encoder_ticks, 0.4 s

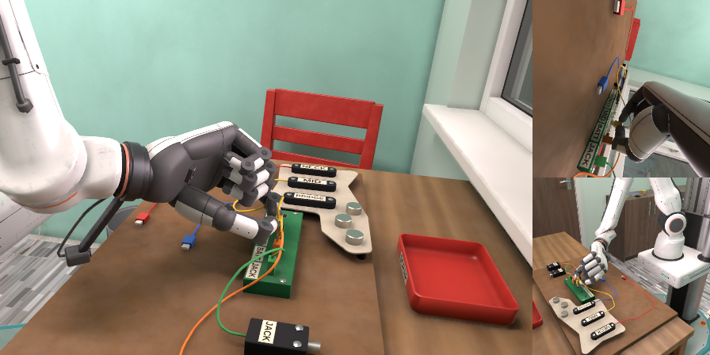R joints 28 18 141 -51 -81 -28, 581 -11 829, 92 3 -39, 1 100 9, 0, tips 24 50 155, 26 79 157, 9 64 89, -14 60 80, -31 59 72. Torso joints 397. Base. Camera 622 -515 1106, -12 91 -40, 99 15 6
2363,2255,3653,1467,1128,1730,0,24,50,155,26,79,157,9,64,89,-14,60,80,-31,59,72,397,0,0,2048

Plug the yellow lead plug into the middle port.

2365,2267,3648,1466,1124,1726,0,26,60,151,28,70,153,9,63,89,-15,60,80,-30,59,72,397,0,0,2048
